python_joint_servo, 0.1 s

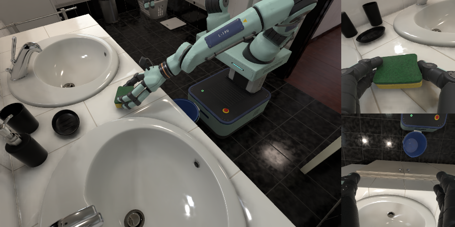R joints -13 19 -1 74 -56 112 -113, 571 -249 1010, 0 0 -100, 0 100 0, 152, tips 0 -92 177, 15 90 178, -15 90 178. L joints 13 43 23 86 -5 3 45, 870 132 837, 76 -41 -50, -53 -84 -11, 72, tips 0 49 177, 15 -41 178, -15 -50 179. Torso joints 278. Camera 1015 681 1353, -34 -54 -77, -83 56 -3
right.servo_j([-0.231, 0.335, -0.011, 1.288, -0.972, 1.947, -1.980])
right.gripper.move(0.152)
right.move_thumb(0.000, -0.092, 0.177)
right.move_index(0.015, 0.090, 0.178)
right.move_middle(-0.015, 0.090, 0.178)
left.servo_j([0.234, 0.753, 0.398, 1.505, -0.089, 0.045, 0.778])
left.gripper.move(0.072)
left.move_thumb(0.000, 0.049, 0.177)
left.move_index(0.015, -0.041, 0.178)
left.move_middle(-0.015, -0.050, 0.179)
torso.move(0.278)

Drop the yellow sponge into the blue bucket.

left.servo_j([0.163, 0.669, 0.328, 1.578, -0.050, 0.037, 0.820])
left.gripper.move(0.057)
left.move_thumb(0.000, 0.045, 0.177)
left.move_index(0.015, -0.042, 0.178)
left.move_middle(-0.015, -0.045, 0.178)
